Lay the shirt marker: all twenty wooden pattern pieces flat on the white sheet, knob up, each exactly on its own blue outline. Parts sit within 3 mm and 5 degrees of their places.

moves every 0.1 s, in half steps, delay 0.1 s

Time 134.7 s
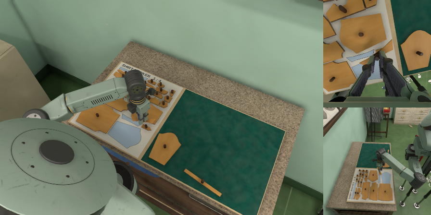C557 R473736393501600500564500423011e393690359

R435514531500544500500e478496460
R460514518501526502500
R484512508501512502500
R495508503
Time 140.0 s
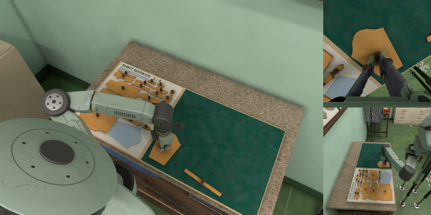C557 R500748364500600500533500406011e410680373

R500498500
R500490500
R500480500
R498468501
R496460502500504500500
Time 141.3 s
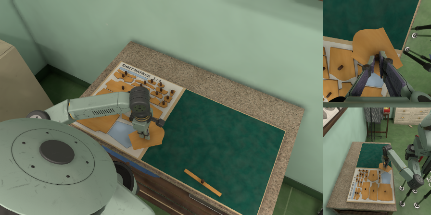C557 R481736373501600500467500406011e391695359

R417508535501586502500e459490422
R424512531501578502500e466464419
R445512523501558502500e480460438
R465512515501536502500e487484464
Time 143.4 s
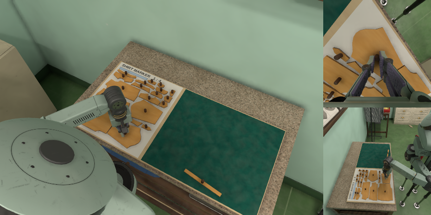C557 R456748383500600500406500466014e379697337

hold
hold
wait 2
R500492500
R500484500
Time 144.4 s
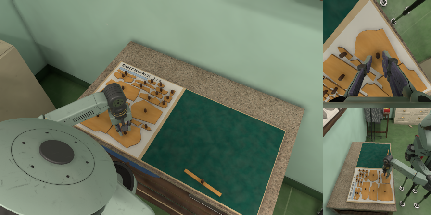C557 R457743383500600500406500466028e380694338

R591480472500502500500
R612490460500504500500
R619496451e572452589
R622498445499502498500e587448588
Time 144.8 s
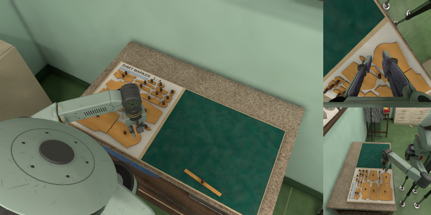C557 R475738377499600500405499467028e389686352

R621500437499502498500
R613502434499504498500e607484592
R609500427e619504595
R608500421e636512588
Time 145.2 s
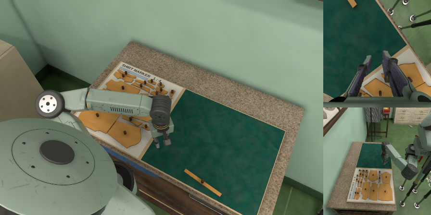C557 R500738364499600500405499469028e411676372

R602502417499502498500e642504569
R600504414499504498500e651508556
R593506413e651506538
R583510411499502498500e649516526
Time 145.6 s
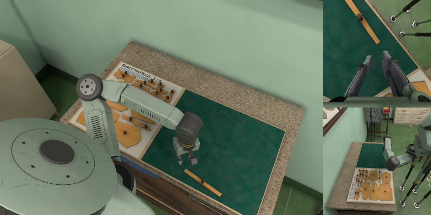C557 R523738345499600500404499471028e443677387

R565512425e621514513
R545514446499502498500
R522512473
R509510491
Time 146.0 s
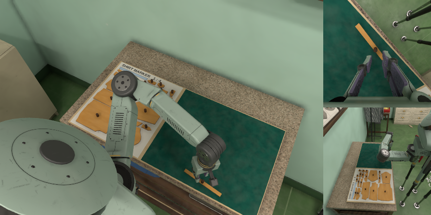C557 R537740329499600500404499473028e470678390

hold
hold
R500500500
hold
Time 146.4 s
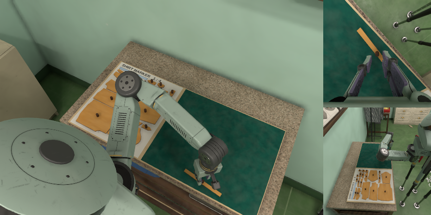C557 R538742328500600500404500473028e472678389

R500502500
R500510500
R500518500
R500524500
R500524500
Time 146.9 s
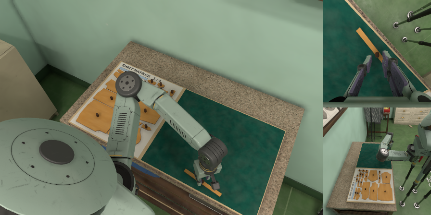C557 R538744328500600500404500473028e472679390

R499518498
R500510500500500500472
hold
hold
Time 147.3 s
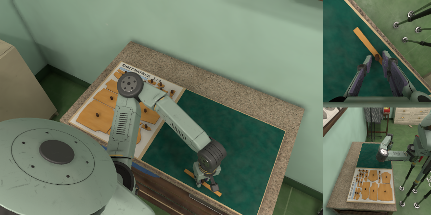C557 R538747328500600500404500473028e473681390

hold
hold
hold
hold
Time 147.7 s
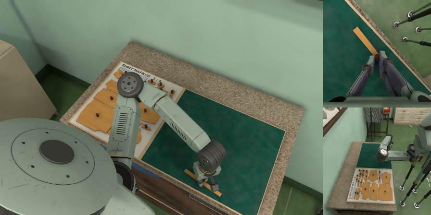C557 R538748328500600500404500473011e473681390

R500492500
R500482500
R500470500
R497460504
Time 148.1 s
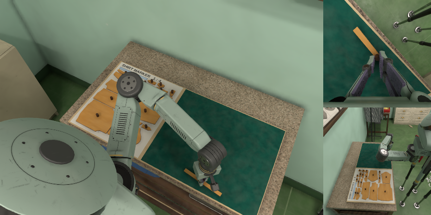C557 R538747328500600500404499473011e472680390

R488458520
R478464540500498500500
R463476570
R448488593500498500500
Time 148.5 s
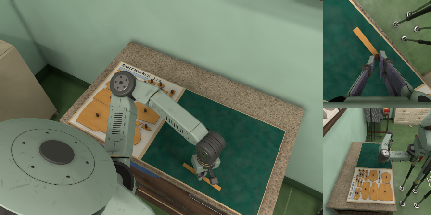C557 R535737332500600500404500472011e466678390

R437496610500498500500
R435500616501496502500
R437500615
R435500616503496501500
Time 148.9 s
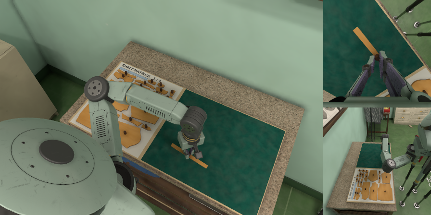C557 R523736355501600499405500470011e440686390

R433502616e405498458
R434502618503498501500e419484455
R436500617503496501500e441504467
R437500615e452502471
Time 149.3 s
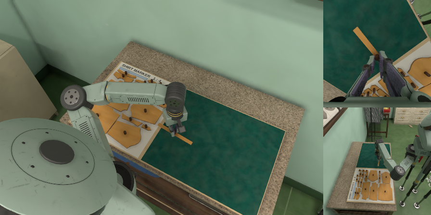C557 R509736380500600499405500468011e420689382

R437500615501496502500e463484471
R436500617e473486478
R436500617503498501500
R436500617503496501500
